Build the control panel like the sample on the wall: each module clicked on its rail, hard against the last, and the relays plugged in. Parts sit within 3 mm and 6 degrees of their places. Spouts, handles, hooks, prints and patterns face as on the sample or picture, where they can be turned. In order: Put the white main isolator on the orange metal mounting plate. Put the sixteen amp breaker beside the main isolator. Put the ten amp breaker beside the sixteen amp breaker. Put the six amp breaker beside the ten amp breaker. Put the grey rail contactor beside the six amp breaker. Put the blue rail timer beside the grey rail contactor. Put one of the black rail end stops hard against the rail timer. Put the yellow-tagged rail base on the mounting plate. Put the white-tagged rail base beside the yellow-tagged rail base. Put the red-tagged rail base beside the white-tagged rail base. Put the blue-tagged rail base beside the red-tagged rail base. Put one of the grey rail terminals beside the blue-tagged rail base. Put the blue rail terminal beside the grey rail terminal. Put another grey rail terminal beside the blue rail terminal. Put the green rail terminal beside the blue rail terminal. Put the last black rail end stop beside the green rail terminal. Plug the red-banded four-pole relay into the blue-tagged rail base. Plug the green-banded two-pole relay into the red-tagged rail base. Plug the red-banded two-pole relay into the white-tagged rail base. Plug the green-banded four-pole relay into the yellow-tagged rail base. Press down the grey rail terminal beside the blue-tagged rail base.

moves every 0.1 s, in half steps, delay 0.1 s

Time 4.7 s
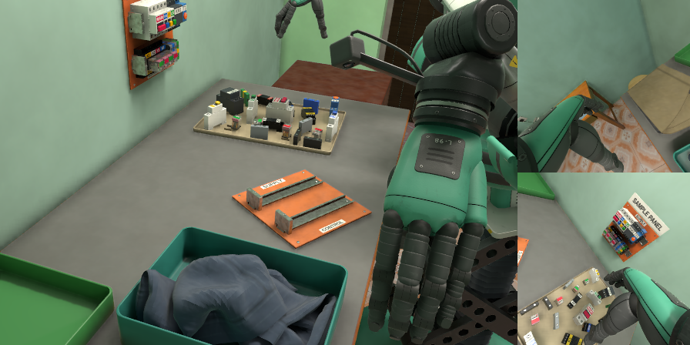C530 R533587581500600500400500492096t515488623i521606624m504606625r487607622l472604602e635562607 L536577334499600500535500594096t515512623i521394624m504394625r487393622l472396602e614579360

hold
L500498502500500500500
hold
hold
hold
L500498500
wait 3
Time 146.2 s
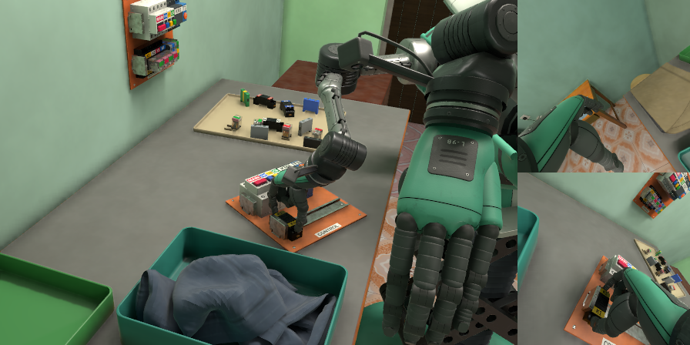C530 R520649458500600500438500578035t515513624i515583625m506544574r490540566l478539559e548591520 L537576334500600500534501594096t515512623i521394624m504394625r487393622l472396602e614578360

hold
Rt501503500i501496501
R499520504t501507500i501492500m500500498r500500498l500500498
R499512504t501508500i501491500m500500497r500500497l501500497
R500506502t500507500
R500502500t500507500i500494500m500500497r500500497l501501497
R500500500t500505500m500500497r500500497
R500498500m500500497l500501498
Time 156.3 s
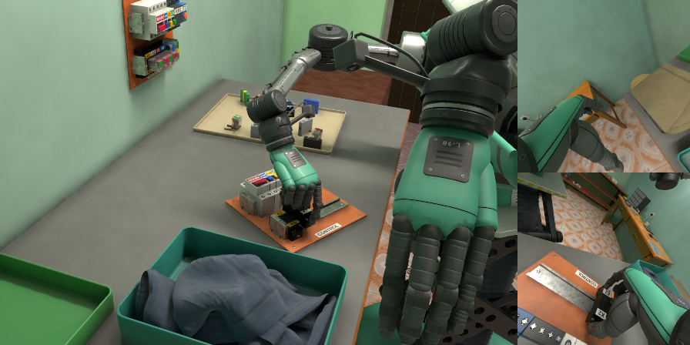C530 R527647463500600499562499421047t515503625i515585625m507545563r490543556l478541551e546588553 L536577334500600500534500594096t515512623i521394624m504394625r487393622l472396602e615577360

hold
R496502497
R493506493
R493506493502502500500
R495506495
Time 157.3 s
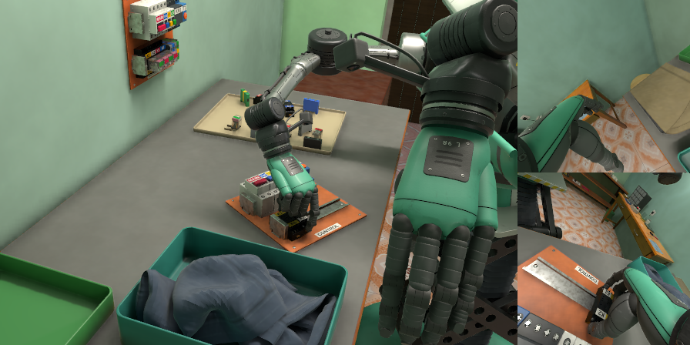C530 R525651461499600499561500421047t515503625i515585625m507545563r490543556l478541551e546591551 L536576334500600500534501594096t515512623i521394624m504394625r487393622l472396602e615577360

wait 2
Rt500523499i502479498
R502502500t501534496i503469495
R502504500i503468494
R500506500t501535496i503468494
R500508500
R500514500
R500520500
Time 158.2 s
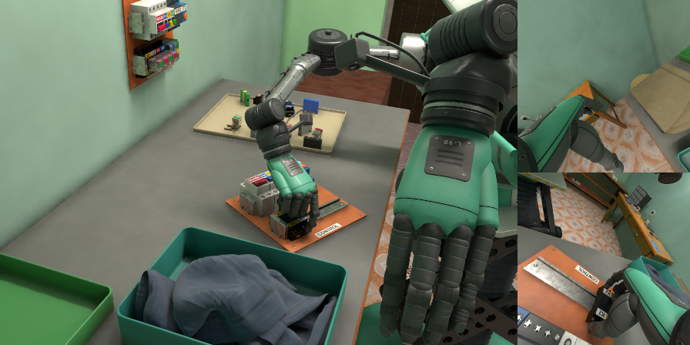C530 R525652461499600499561500421046t515504625i515584625m507545563r490543556l478541551e546591551 L536576334500600499534501594096t515512623i521394624m504394625r487393622l472396602e615577360

R500526500
R500530500
R500534500
R500536500
hold
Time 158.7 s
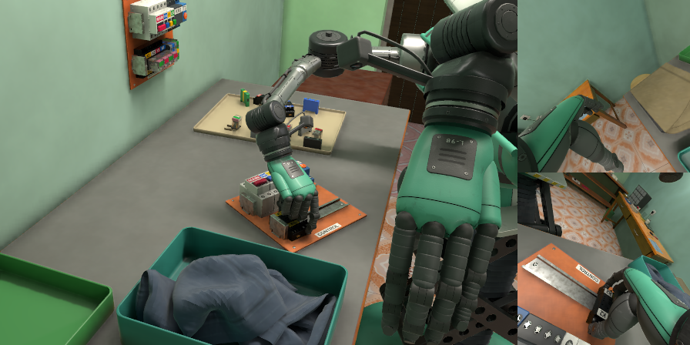C530 R525653461498600499561500421046t515503624i515583625m507545563r490543556l478541551e546592551 L537576334500600499534501594096t515512623i521394624m504394625r487393622l472396602e615577360

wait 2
R500520502t502527498i502476497r500500499l500501500
R500516502t501521499i501482498
R500510502t501516500i501486499e498498498
R500506502t501514500i501489500e498494498
R498502500t501511500i501491500
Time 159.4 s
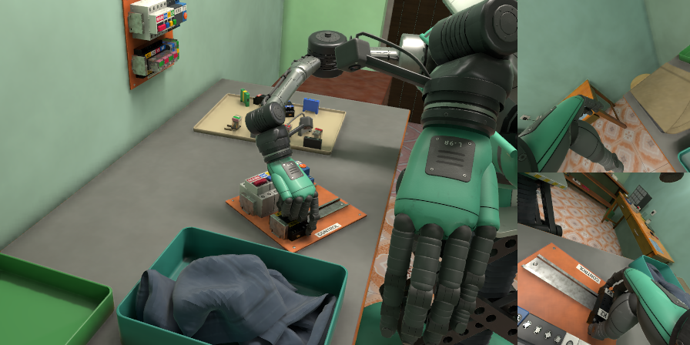C530 R525653461499600499561500421047t514502624i515584625m507545563r490543556l478542551e546591551 L536577334500600500534501594096t515512623i521394624m504394625r487393622l472396602e615577360

R500500500t501510500i501492500
R500498500t500508500i501492500r500500501l500499500
R500496500t500507501i501493500m500500501l500499501
R500494500i500494500m500499502r500499502
R500492500t500506501l501499502
Rm500499502r500499502
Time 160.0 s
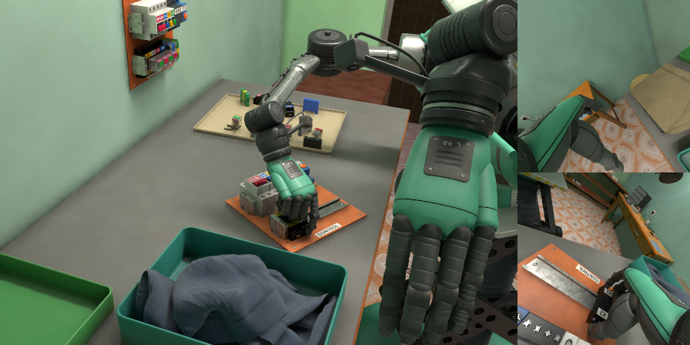C530 R525653461499600499561500421048t515502624i515585625m506544564r490542557l478541552e546591551 L536576334500600500534501594096t515512623i521394624m504394625r487393622l472396602e615577360

Ri500494500m500500502
Rt500505500l500500501
Rr500500501
Rt500504500i500496500m500500501
Rt500501500i500499500m500499500
R500494500t500499500i500501500m500500499r500500499l500500499
R502482500t500499500i500501500m500500499
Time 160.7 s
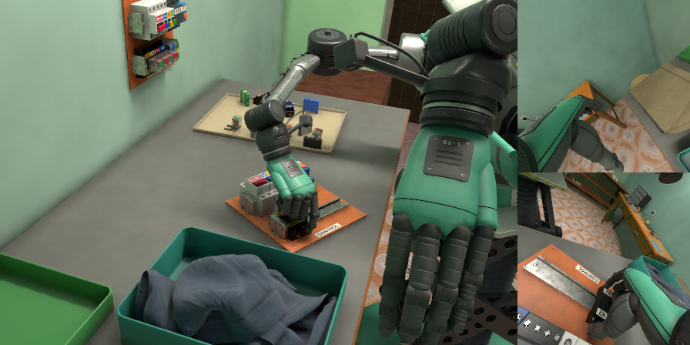C530 R525652461499600499561500421048t515502624i515586625m506544567r490542559l478541554e546590551 L536576334500600500534501594096t515512623i521394624m504394625r487393622l472396602e615577360

R502466502t500498500i500502500
R500444502t500498500i500503500
R499422506500502500500t500494500i500509500m500500503r500500502l501500502e503460509
R499406522502512500500t500493500i500510500m500500505r500500503l501498503e508450528
R497402546502522498500t500496500m500500506r500500504l501498503e518448555
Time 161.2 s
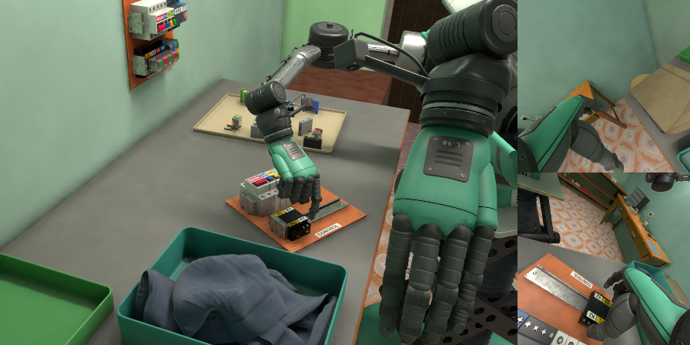C530 R525637462499600499560500420056t515497624i515592625m506544567r490542559l478540554e547582554 L536577334500600500534500594096t515512623i521394624m504394625r487393622l472396602e615577360

R496422578500538498500t500501500m500500505r499500503l501498503e530458590
R492450604500552500500t500502500l500500502e548468617
R489478620500558500500m500500502r500500502l500500502e563484625
R491492624500560498500r500500502e574494619
R491500622500560498500l500500502e584502610
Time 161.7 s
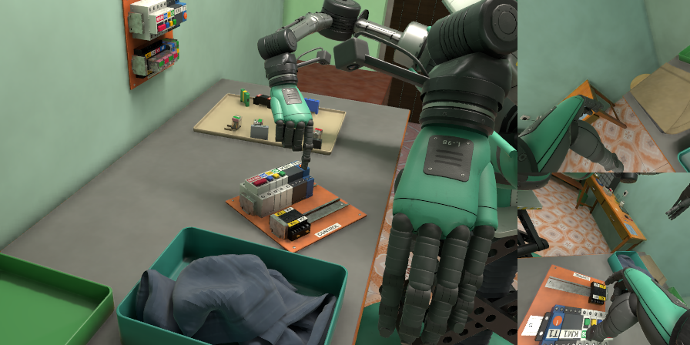C530 R523622487499600500522500402060t515496624i515598625m506544574r490542563l479539558e561575584 L536576334500600500534500594096t515512623i521394624m504394625r487393622l472396602e615577360

R489498622500560500500r500499501e590506597
R489500622502562500500r500499501e594514586
R491500624502562500500e592522571
R489500624502562498500r500499501e594528559
R489500624500560498500e590534549
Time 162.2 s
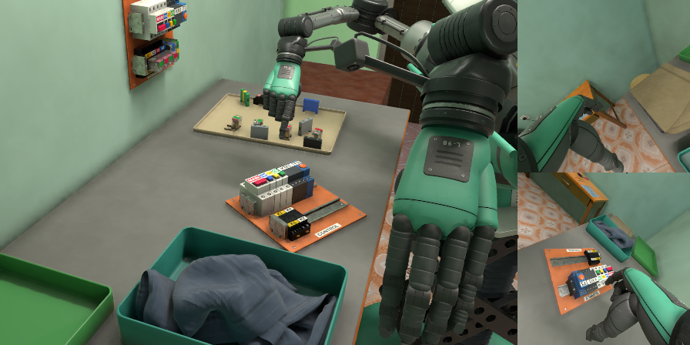C530 R521623521499600500465500406060t515496624i515598625m506544574r490541565l478539559e586580606 L536576334500600500534500594096t515512623i521394624m504394625r487393622l472396602e615577360

R489500624502560500500e587534538
R489500624502562500500
R489498624502562500500
R488500626502562498500
R486498625502562498500
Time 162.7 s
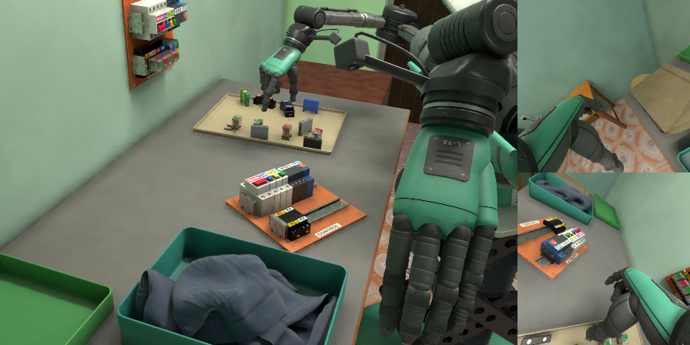C530 R518623554500600500419500441060t515496624i515598625m506544574r490540566l478539559e608589614 L536576334500600500534500594096t515512623i521394624m504394625r487393622l472396602e615577360

R486498625502562500500e546524503
R488498626502560500500e538524500
R488500626502560500500e526518500
R486498625502562500500e518512499
R488500626500562498500
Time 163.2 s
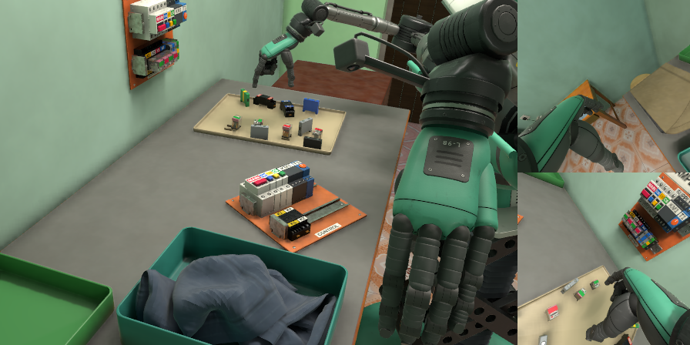C530 R515623587500600499400500494060t515496624i515598625m506544574r490540566l478539559e618595614 L536576334500600500534501594096t515512623i521394624m504394625r487393622l472396602e615577360

R488502626500562500500
R489512624502560500500
R488534612502556498500
R489560593502548498500
R493578558502528500500
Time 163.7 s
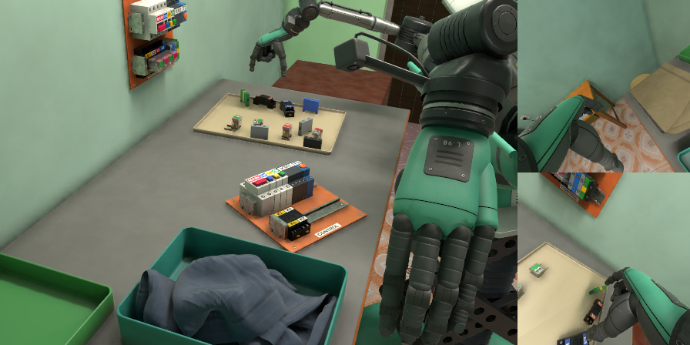C530 R513628619500600498412501547060t515496624i515598625m506544574r490540566l478539559e618594614 L536576334500600500534501594096t515512623i521394624m504394625r487393622l472396602e615577360

R496580526502512500500
R499566508
R498546500
R498522498
hold
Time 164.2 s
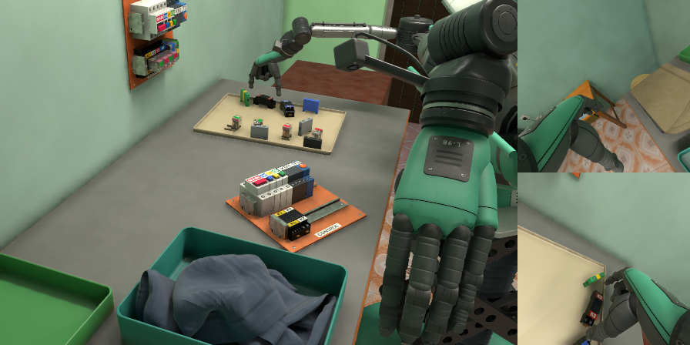C530 R512645624501600499416501555060t515496624i515598625m506544574r490540566l478539559e618594614 L536576334500600500534501594096t515512623i521394624m504394625r487393622l472396602e615577360

R500500500
hold
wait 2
R500514500t500505500i500494500e500506498
R502530500502498500500e498506500
R502536502t500505500e500508498
